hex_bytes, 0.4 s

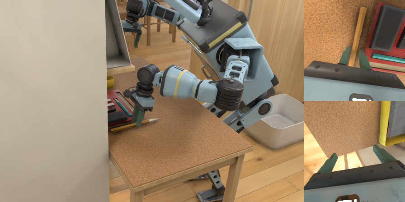R -110 667 1777, -21 98 -3, -85 -20 -48, 110. L -28 771 1175, -19 98 -10, -46 0 89, 28. Base. Camera 796, 2 50 87, 100 -4 0

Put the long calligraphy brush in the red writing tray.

8008008008008008000107FD80183B800800800BF0800800800
